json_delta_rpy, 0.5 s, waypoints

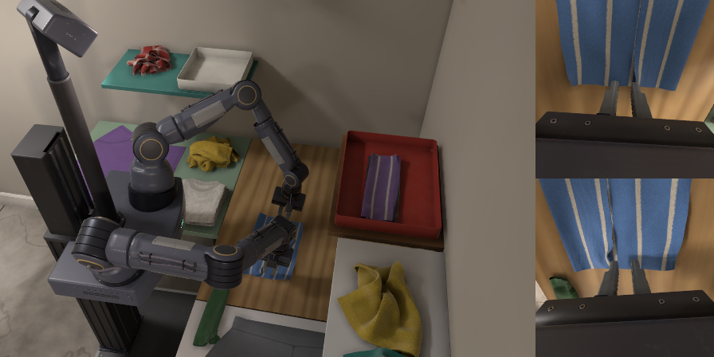R 466 36 781, -19 1 -98, 98 -5 -19, 18. L 478 279 781, -19 1 -98, -98 6 19, 18. Base. Camera 647 -918 2154, -13 70 -70, 99 16 -2

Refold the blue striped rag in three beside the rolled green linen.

{"right": {"position": {"x": 24.0, "y": -0.5, "z": 18.7}, "rotation": {"roll": -0.5, "pitch": -7.1, "yaw": 0.1}, "grip": 0.26}, "left": {"position": {"x": 24.7, "y": -3.2, "z": 18.7}, "rotation": {"roll": -0.5, "pitch": -7.0, "yaw": 0.1}, "grip": 0.26}, "base": {"forward": 0.2, "left": 0.0, "turn_left": 0.0}}
